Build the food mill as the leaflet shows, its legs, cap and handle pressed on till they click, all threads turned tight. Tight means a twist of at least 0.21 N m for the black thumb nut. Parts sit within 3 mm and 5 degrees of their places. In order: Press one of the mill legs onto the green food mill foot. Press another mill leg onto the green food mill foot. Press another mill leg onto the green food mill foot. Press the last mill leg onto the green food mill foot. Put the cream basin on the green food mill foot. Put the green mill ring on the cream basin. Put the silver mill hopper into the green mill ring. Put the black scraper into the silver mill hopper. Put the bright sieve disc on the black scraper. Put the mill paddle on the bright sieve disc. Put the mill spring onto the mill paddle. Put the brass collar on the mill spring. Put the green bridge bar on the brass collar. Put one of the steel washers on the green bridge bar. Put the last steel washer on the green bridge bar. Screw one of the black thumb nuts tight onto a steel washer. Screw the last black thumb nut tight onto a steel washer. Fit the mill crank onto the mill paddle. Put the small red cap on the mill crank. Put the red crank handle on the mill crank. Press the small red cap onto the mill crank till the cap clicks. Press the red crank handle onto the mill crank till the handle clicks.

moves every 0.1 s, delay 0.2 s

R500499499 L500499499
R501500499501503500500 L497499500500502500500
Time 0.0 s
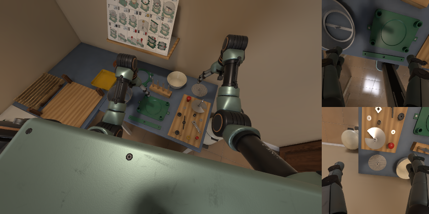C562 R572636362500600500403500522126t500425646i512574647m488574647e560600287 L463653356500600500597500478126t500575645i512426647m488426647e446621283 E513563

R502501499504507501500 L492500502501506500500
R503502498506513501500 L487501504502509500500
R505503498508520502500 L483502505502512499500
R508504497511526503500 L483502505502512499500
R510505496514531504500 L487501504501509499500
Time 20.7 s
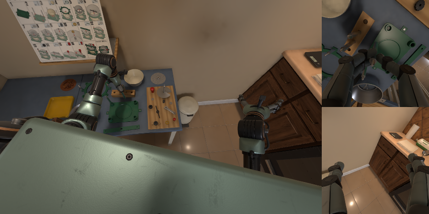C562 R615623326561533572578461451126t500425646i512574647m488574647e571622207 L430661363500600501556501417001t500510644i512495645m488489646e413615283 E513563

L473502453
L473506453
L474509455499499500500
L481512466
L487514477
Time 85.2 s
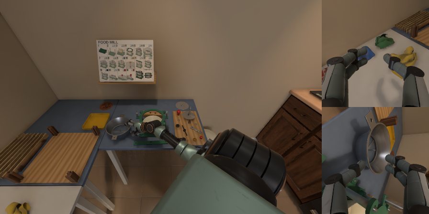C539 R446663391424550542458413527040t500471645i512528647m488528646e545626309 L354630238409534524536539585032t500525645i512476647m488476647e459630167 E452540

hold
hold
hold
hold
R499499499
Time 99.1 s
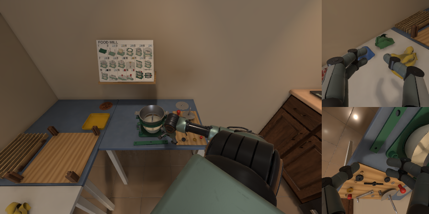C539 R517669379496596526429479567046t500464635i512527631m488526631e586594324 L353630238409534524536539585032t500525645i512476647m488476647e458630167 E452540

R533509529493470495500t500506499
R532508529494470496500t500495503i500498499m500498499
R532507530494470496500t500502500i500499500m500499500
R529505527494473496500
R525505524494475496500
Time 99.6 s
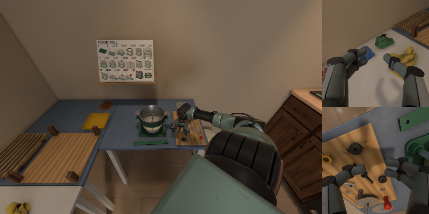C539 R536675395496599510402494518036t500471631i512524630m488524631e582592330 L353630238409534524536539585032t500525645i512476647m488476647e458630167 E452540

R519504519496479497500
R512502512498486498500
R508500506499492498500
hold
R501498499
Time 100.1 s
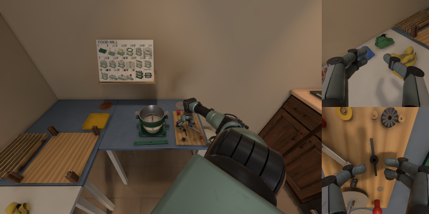C539 R547678406499600500402499482032t500474629i512524631m488524631e571597334 L353630237409534524536539585032t500525645i512476647m488476647e458630166 E452540

hold
hold
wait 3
R499498498
hold
R500499499
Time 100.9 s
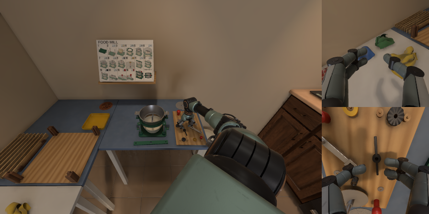C539 R547678406500600500402500480032t500475629i512524631m488524631e571597334 L353630237409534524536539585032t500525645i512476647m488476647e458630166 E452540

hold
R500501499
R500509499501499500500
R500518499
R500521499
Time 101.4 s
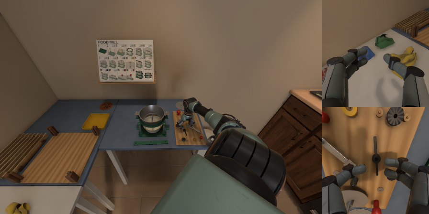C539 R547680407500600500402500480032t500475629i512524631m488524631e570598334 L353630238409534524536539585032t500525645i512476647m488476647e458630166 E452540

R500519499500500499500
R500513499
R500508499
R501503499
Rm500501500
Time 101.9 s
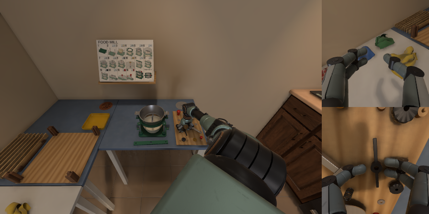C539 R547689407500600500402500480032t500475629i512523630m488523630e563603334 L353630238409534524536539585032t500525645i512476647m488476647e459630166 E452540

hold
hold
Rt500505501i500496501m500496501
hold
Ri500496501
Rt500503500i500495500m500495500
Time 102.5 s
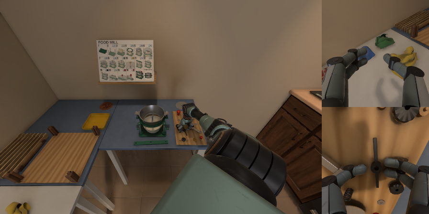C539 R547689407500600500402500479027t500478630i512521630m488521630e563603334 L353630238409534524536539585032t500525645i512476647m488476647e459630167 E452540

Ri500495500m500495500
Rt500502500i500495500m500495500
Rt500503500i500496500m500496500
Rt500503500i500496500m500496500
Rt500504501i500496501m500496501
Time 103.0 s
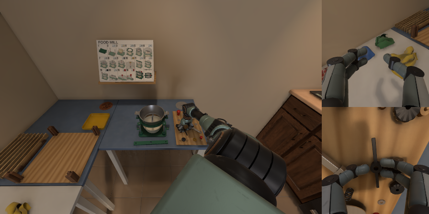C539 R547689407501600500402501479017t500481629i512515630m488515630e563603334 L353630238409534524536539585032t500525645i512476647m488476647e458630167 E452540

Rt500499500i500500501m500500501
Rt500501499i500499500m500499500
Rt500502498i500499499m500499499
hold
Rt500504499i500498499m500498499
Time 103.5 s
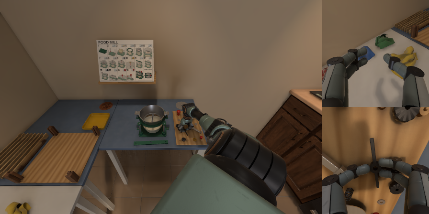C539 R547689407500600500402500479015t500482629i512514630m488514630e563603334 L353630238409534524536539585032t500525645i512476647m488476647e458630167 E452540

hold
hold
R500491498
R498480498500499500500
R494466499500498500500
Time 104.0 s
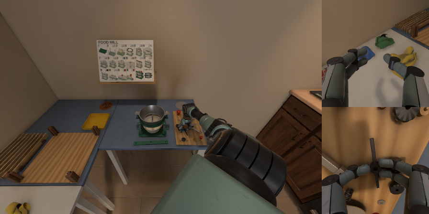C539 R547688407500600500402500480015t500483629i512514630m488514630e564602334 L353630238409534524536539585032t500525645i512476647m488476647e459630167 E452540

R488458498499497500500
R484451498500495500500
R481449498500494500500
R477449499499491500500
R473452500499488500500
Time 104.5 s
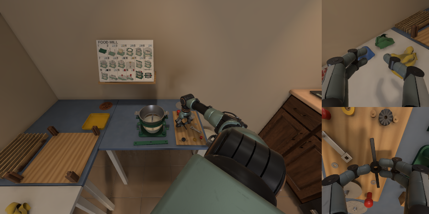C539 R540666407501600501404501472014t500483629i512514630m488514630e573593335 L353630237409534524536539585032t500525645i512476647m488476647e458630166 E452540

R468455500500485500500
R465459500501482500500
R460464500501477500500
R456472501501473500500
R450480502501469500500
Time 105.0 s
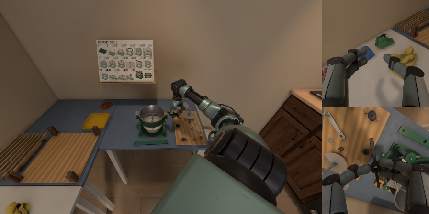C539 R522643407501600501417502444014t500483629i512514630m488514630e565593340 L353630238409534524536539585032t500525645i512476647m488476647e458630166 E452540

R447489502501467501500
R448501503501466501500
R450512505501465501500
R457523506500469501500
R466529507500475500500
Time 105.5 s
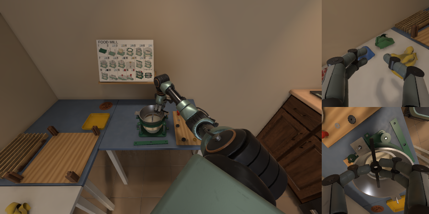C539 R495640410498600502465501406014t500483629i512514630m488514630e537600342 L354630237409534523536539585032t500525645i512476647m488476647e459630166 E452540

R477528506500483500500
R486524505500489500500
R495513502501495500500
R499504500501498500500
hold
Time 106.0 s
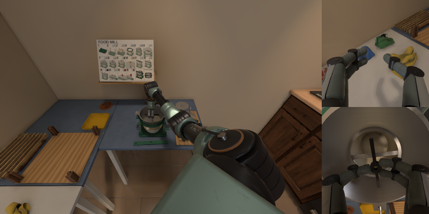C539 R483653413498600500494500400014t500483629i512514630m488514630e522598342 L354630237409534524536539585032t500525645i512476647m488476647e459630166 E452540

hold
hold
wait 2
R502499498
hold
hold
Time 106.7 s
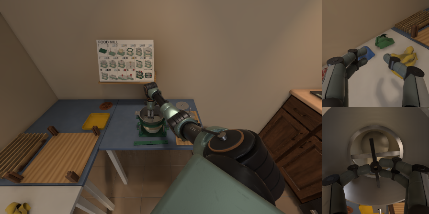C539 R483654413498600501495500400014t500483629i512514630m488514630e522598342 L354630237409534524536539585032t500525645i512476647m488476647e459630166 E452540

hold
R502501500500502499500
R503503501500504499500
R502504500500504499500
R501504499
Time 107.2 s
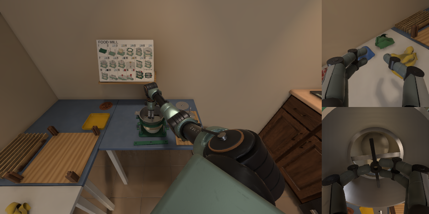C539 R484655413499600500491500400014t500483629i512514630m488514630e522598342 L354630237409534524536539585032t500525645i512476647m488476647e459630166 E452540

R501504498500500500500
R501503498
R501503499
R501503499
hold
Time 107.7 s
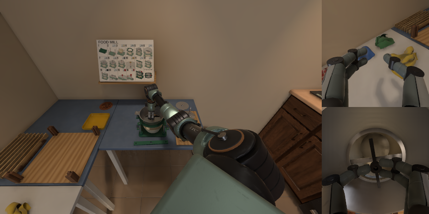C539 R484657413499600500490500400014t500483629i512514630m488514630e521598342 L354630237409534524536539585032t500525645i512476647m488476647e459630166 E452540

Rt500502500i500496499m500496499
Rt500501500i500497499m500497499
hold
R501500499
R501505499
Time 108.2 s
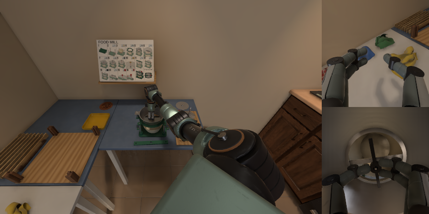C539 R484658413499600500490500400014t500482629i512514630m488514630e521598342 L354630237409534524536539585032t500525645i512476647m488476647e459630166 E452540

R500510499
R501512499
R501511499
R501508499
R500505499t500501500i500498499m500498499
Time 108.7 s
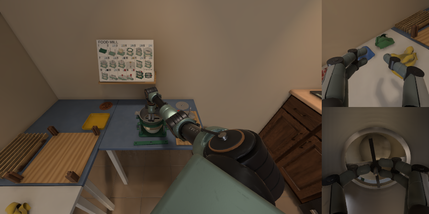C539 R484663413499600500490500400014t500482630i512514630m488514630e520598342 L354630237409534524536539585032t500525645i512476647m488476647e459630166 E452540

Ri500499500m500499500
Rt500499500i500501500m500501500
Rt500498500i500502500m500502500
Rt500496500i500504500m500504500
Rt500495500i500505500m500505500
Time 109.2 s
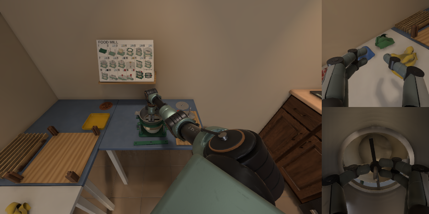C539 R484665414499600500490500400016t500481630i512515631m488514631e519597342 L354630237409534524536539585032t500525645i512476647m488476647e459630166 E452540

Rt500495501i500506500m500506500
Rt500496500i500505500
Rt500497500i500504500
R501497499i500502500
R501487499
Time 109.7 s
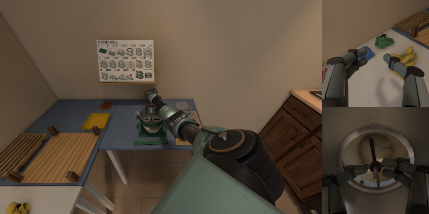C539 R484665413499600500490500400028t500476629i512521630m488521631e519598342 L354630237409534524536539585032t500525645i512476647m488476647e459630166 E452540

R503475499t500502500
R509465498501500499500i500499500
R517459497
R527459496501499499500
R536463495500499498500
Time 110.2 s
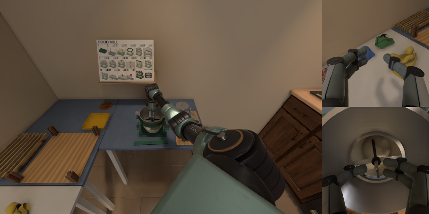C539 R488651413500600501490501400027t500477629i512521630m488521631e526599342 L354630237409534524536539585032t500525645i512476647m488476647e459630166 E452540

R543473494499499499500
R549483494499499501500
R550499494499499502500
R548513494499500503500
R539528496499500504500
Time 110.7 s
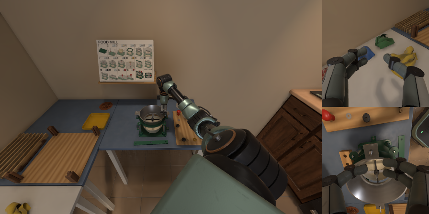C539 R511640411500600502492502400027t500477629i512521630m488521631e551597343 L354630237409534524536539585032t500525645i512476647m488476647e459630166 E452540

R530540498499500504500
R519547500499501504500
R511547502500501503500
R505538502501501502500
R502527501501501502500
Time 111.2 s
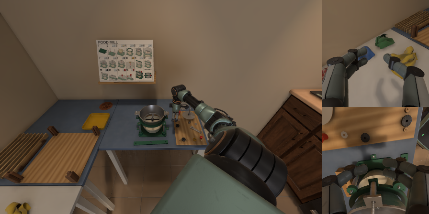C539 R525662411494600500491499400027t500477629i512521630m488521631e562598338 L353630238409534524536539585032t500525645i512476647m488476647e458630166 E452540

R501513500
hold
hold
hold
hold
hold
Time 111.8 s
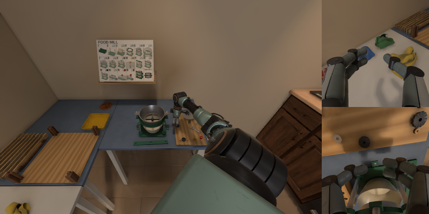C539 R526669411492600501490500400027t500477629i512521630m488521631e560600337 L353630237409534524536539585032t500525645i512476647m488476647e459630166 E452540

hold
R500498499
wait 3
B501498500
B502490501
B505480502
B507469503
B510459503
B511451504
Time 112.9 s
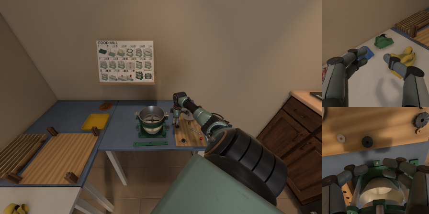C539 R526668412492600501490501400027t500477629i512521630m488521631e561600341 L354630238409534524536538585032t500525645i512476647m488476647e460630170 E452540

R502500501 B513444505
B514440506
B515438505
B516437505
B516435506
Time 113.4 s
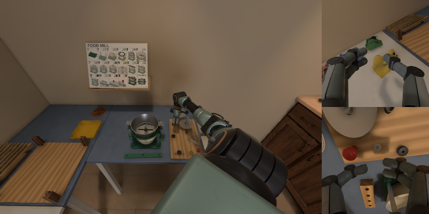C539 R525669411492600501490500400027t500477629i512521630m488521631e561600340 L353630237409534524536539585032t500525645i512476647m488476647e460630169 E452540

B515437506
B514443505
B512448504
B510455504
B509463503
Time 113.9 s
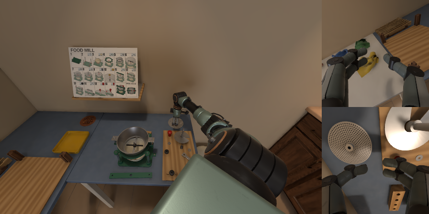C540 R525670411492600500490500400027t500477629i512521630m488521631e560600339 L353629237409534523536539585032t500525645i512476647m488476647e459629167 E452540

B507472502
B504483501
B501493501
hold
hold
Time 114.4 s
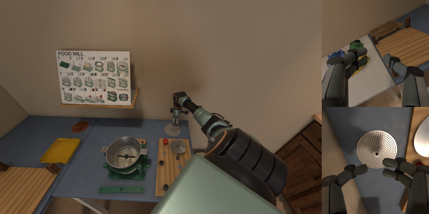C540 R525670410492600500490500400027t500477629i512521630m488521631e559600336 L353630237409534523536539585032t500525645i512476647m488476647e457629164 E452540

hold
hold
hold
hold
hold
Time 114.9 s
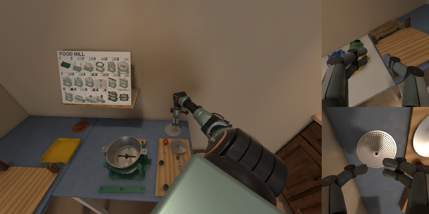C539 R526669411492600501490500400027t500477629i512521630m488521631e560600338 L353630238409534524536539585032t500525645i512476647m488476647e459630167 E452540

hold
hold
Rt500500501i500501501
Rt500495507i500506507m500506506
Rt500480515i500522515m500522515
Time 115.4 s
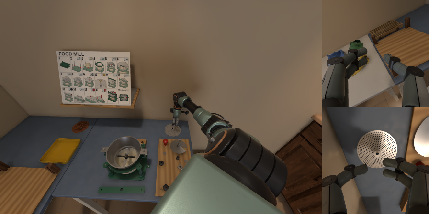C539 R526669411492600501490500400027t500477629i512521630m488521631e560600338 L354630238409534524536539585032t500525645i512476647m488476647e459630167 E452540

Rt500464517i500541517m500541517
Rt500456510i500546510m500546510
Rt500466502i500533502
Rt500480498i500516498m500517498
hold
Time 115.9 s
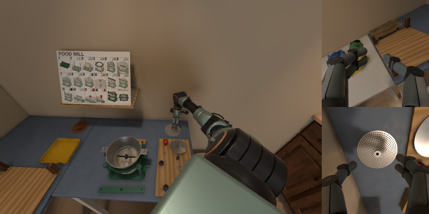C539 R526669411492600501490500400109t500438648i512565649m488564649e560600338 L353630237409534524536539585032t500525645i512476647m488476647e459630166 E452540

hold
R497503497500500497500t500504500i500497500m500496500
R493507495500500494500t500513500i500489500m500488500
R493511496500500494500
R496512498500500496500t500510499i500490499m500490499
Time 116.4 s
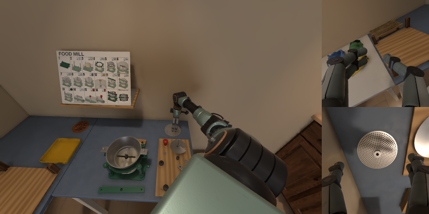C539 R525671411495600500490500400126t500428646i512572647m488571647e556602337 L353630237409534524536539585032t500525645i512476647m488476647e458630166 E452540

R498508498t500507499i500490499m500490499
R500502498t500505500i500490500m500489500
Rt500505500i500489500m500488500
Rt500506500i500488500m500488500
Rt500507500i500489500m500488500
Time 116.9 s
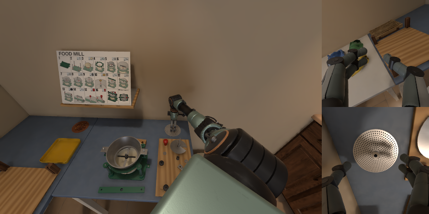C539 R523675410500600500491500400095t500442645i512554647m488554647e553604337 L354630237409534524536539585032t500525645i512476647m488476647e459630166 E452540

Rt500508500i500489500m500488500
Rt500508500i500488500m500488500
Rt500509500i500488500m500488500
Rt500509500i500488500m500488500
R501504499t500509500i500489500m500495500
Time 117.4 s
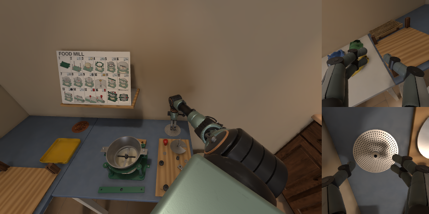C539 R523675410500600500491500400068t500452645i512538647m488536647e553604337 L354630237409534524536539585032t500525645i512476647m488476647e459630166 E452540

R502514499500499499500t500512500i500495500m500495500
R501519499t500512500i500495500m500496500
R500519499500500500500t500508500i500497500m500495500
R500515499t500505500i500494500m500495500
R500510499t500505500i500494500m500495500
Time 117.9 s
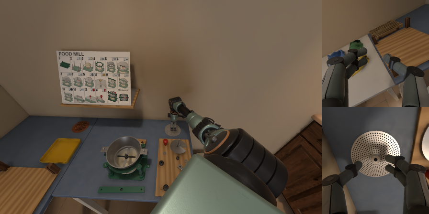C539 R524682410500600500491500400042t500468646i512527647m488527647e548605337 L354630237409534524536539585032t500525645i512476647m488476647e459630166 E452540

R500505499t500505500i500494500m500495500
Rt500505500i500494500m500495500
Rt500505500i500494500m500495500
Rt500505500i500494500m500495500
Rt500505500i500494500m500495500
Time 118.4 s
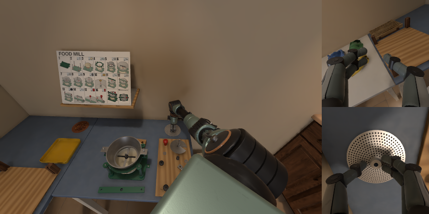C539 R524686410500600500491500400028t500475645i512519647m488520647e546605337 L354630237409534524536539585032t500525645i512476647m488476647e459630166 E452540

Rt500505500i500494500m500495500
Rt500505500i500494500m500495500
R501499499t500505500i500494500m500494500
Rt500501499i500498499m500499499
R501494499t500504498i500496498m500497498
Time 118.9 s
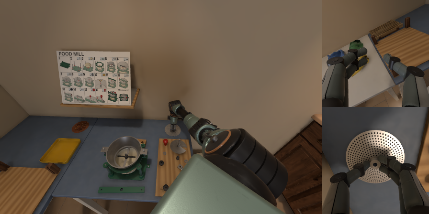C539 R524686410500600500491500400015t500481646i512512648m488514647e546605337 L354630237409534524536539585032t500525645i512476647m488476647e459630166 E452540

R500487499t500508497i500494497m500495497
R496481497500501500500t500510497i500493497m500493498
R489480493501502500500t500509497m500494498
R484482491501502500500i500493497m500494498
R484487490500502500500
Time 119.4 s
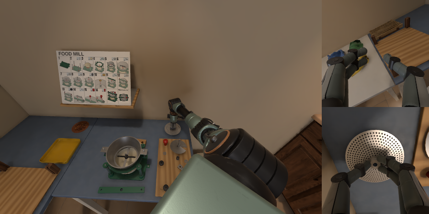C539 R521679409500600501490501401012t500483645i512511647m488512646e550605336 L353630237409534524536539585032t500525645i512476647m488476647e458630166 E452540

R489492492
R495496496
hold
hold
hold
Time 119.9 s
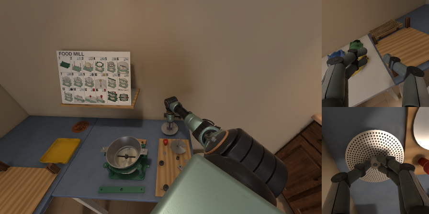C539 R517676407501600501488501401012t500483645i512511647m488512646e550606335 L354630237409534524536539585032t500525645i512476647m488476647e459630166 E452540

R500496498 L500497498
R500491498e499492501 L500492498e500493501
R500484499e498484501 L500485499e500484501
R500477499e498479501 L500479499e500480501
R500472498e501477501 L500474498e498479501
R501473499e500478501 L500474498e498479501
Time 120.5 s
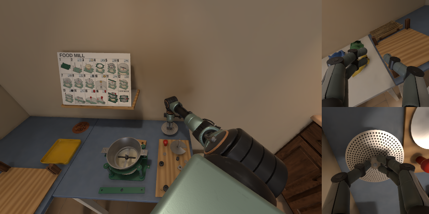C539 R517676407501600500488500401012t500483645i512511647m488512646e551605335 L354629237409534524536539585032t500525645i512476647m488476647e458628166 E452540

R501476499e499478501 L500476499e499480501
R500477499e498478501 L500478499e500479501
R500478499e499479501 L501479498e500479501
R500477499e499479501 L501479498e500480500
R501478498e499479501 L500480498e500480501
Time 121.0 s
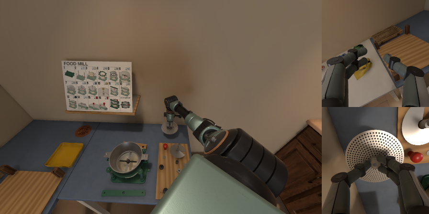C539 R517675407501600500488500401012t500483645i512511647m488512646e551605335 L353628237409534524536539585032t500525645i512476647m488476647e458628166 E452540

R501478498e499478501 L500479498e500479501
R500479498e498479501 L500480499e500479501
R500483499e496480500 L500484499e502479501
R500491499e496488500 L500492498e502488501
hold
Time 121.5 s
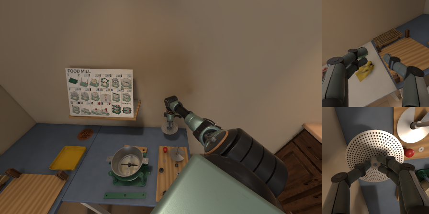C539 R517675407501600500488501401012t500483645i512511647m488512646e550605335 L353629238409534524536539585032t500525645i512476647m488476647e458629166 E452540

hold
hold
hold
R490495491
R478493483500501500500
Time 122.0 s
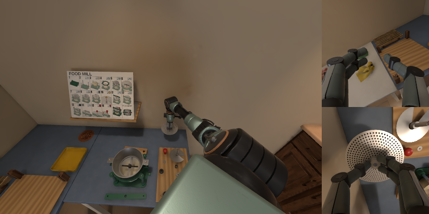C539 R517676407501600500488500401012t500483645i512511647m488512646e550606335 L354630237409534523536539585032t500525645i512476647m488476647e459630166 E452540

R468491476
R462489471
R462489467
R462488464
R464488464
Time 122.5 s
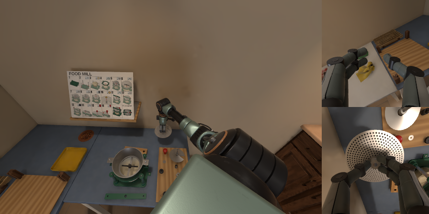C539 R500672394501600501487501401012t500483645i512511647m488512646e547613329 L354630237409534524536539585032t500525645i512476647m488476647e459630166 E452540

R465489464
R465490463
R465491462500499500500
R467492462
R467493461
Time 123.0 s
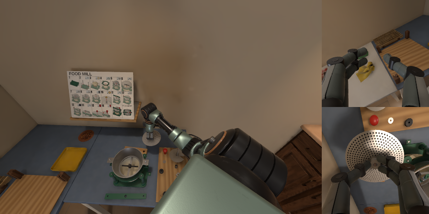C539 R480667374501600501488501401012t500483645i512511647m488512646e536621319 L354630237409534524536539585032t500525645i512476647m488476647e459630166 E452540

R466495460499499499500
R467498460
R468501460500499500500
R468507459
R472515463500499501500
